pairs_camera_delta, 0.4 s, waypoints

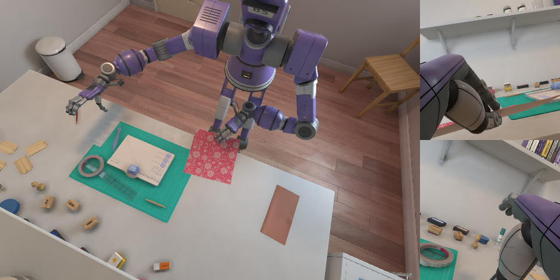R -543 -115 946, -19 94 29, -38 21 -90, 96, tips 15 -36 106, 21 129 107, 4 130 108, -12 131 104. L 36 -15 1025, -72 64 25, 12 -24 96, 5, tips 15 -33 125, 21 -52 126, 4 -54 126, -13 -57 122. Camera 944, 7 -48 -88

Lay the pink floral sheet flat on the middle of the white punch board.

R: position x=+0 y=+0 z=+0 thumb thumb_x=+0 thumb_y=+0 thumb_z=+0 index index_x=+0 index_y=+0 index_z=+0 ring ring_x=+0 ring_y=+0 ring_z=+0 | L: position x=+0 y=-2 z=-4 rotation rx=+0.0 ry=-0.1 rz=+0.1 grip=-5 thumb thumb_x=+0 thumb_y=-9 thumb_z=-1 index index_x=+0 index_y=+5 index_z=-2 middle middle_x=+0 middle_y=+8 middle_z=-1 ring ring_x=+0 ring_y=+8 ring_z=+0
